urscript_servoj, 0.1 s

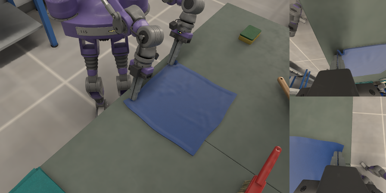R joints -39 44 120 -28 82 87, 534 142 877, 32 -27 -91, -71 -71 -4, 2. L joints 36 16 148 32 81 95, 361 310 877, 38 -33 -86, 71 71 4, 3. Torso joints 327. Camera 1088 129 1607, -60 6 -80, 8 100 1
servoj([-0.6784, 0.7677, 2.1014, -0.4803, 1.4363, 1.5185]) # right
rq_move(247) # right
servoj([0.6306, 0.2737, 2.5807, 0.5668, 1.4067, 1.6517]) # left
rq_move(246) # left
set_torso([0.327])

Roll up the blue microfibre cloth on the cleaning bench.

servoj([-0.6754, 0.7515, 2.1023, -0.4798, 1.4554, 1.5064]) # right
rq_move(248) # right
servoj([0.6261, 0.2523, 2.5693, 0.5635, 1.4267, 1.6686]) # left
rq_move(249) # left
